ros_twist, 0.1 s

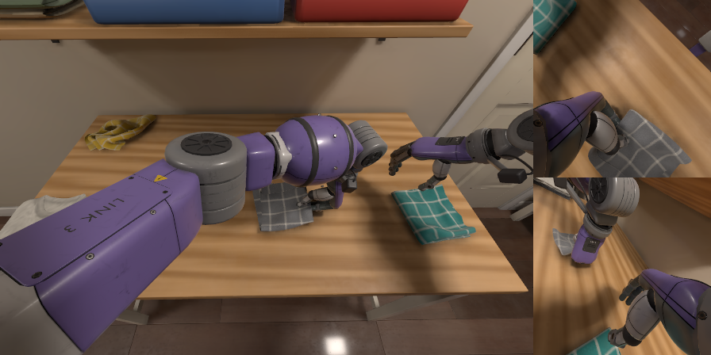R 487 -342 902, 1 1 -100, 70 71 2, 54, tips 15 12 124, 21 82 125, 4 82 125, -12 82 121. L 454 -93 828, 6 77 -64, 5 64 77, 0, tips 15 -41 123, 16 -56 126, 3 -53 124, -12 -49 122. Base. Head 0 52. Camera 159 0 1317, 62 0 -78, 0 -100 0

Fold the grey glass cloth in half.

right_twist: {linear: {x: 0.000, y: 0.000, z: 0.000}, angular: {x: 0.00, y: 0.00, z: 0.00}}
right_gripper: {position: 0.054}
right_thumb: {thumb_x: 0.000, thumb_y: 0.000, thumb_z: 0.000}
right_index: {index_x: 0.000, index_y: 0.000, index_z: 0.000}
right_middle: {middle_x: 0.000, middle_y: 0.000, middle_z: 0.000}
right_ring: {ring_x: 0.000, ring_y: 0.000, ring_z: 0.000}
left_twist: {linear: {x: 0.000, y: 0.004, z: 0.003}, angular: {x: -0.09, y: 0.00, z: 0.00}}
left_gripper: {position: 0.000}
left_thumb: {thumb_x: 0.000, thumb_y: 0.000, thumb_z: 0.000}
left_index: {index_x: 0.000, index_y: 0.000, index_z: 0.000}
left_middle: {middle_x: 0.000, middle_y: 0.000, middle_z: 0.000}
left_ring: {ring_x: 0.000, ring_y: 0.000, ring_z: 0.000}
cmd_vel: {linear: {x: 0.000, y: 0.000}, angular: {z: 0.00}}
head: {pan: 0.00, tilt: 0.00}
